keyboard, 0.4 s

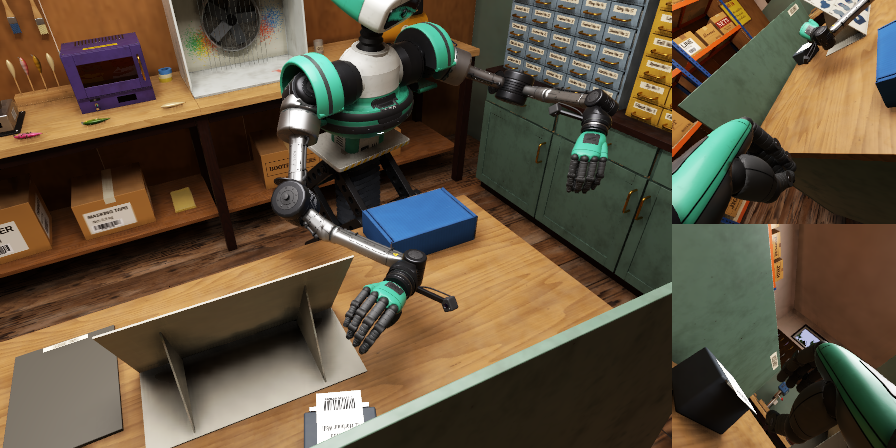R 9 664 558, -61 45 -66, -4 -84 -54, 37, tips 15 21 124, 21 73 125, 5 72 125, -12 73 121, -27 75 109. L 546 644 1008, -13 96 -25, 46 29 84, 0, tips 14 -42 124, 21 -51 125, 4 -50 124, -13 -51 122, -28 -53 109. Base. Camera 1584, -4 58 81, 100 6 0

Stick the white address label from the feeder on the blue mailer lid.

R> a21 f34 s33 x1
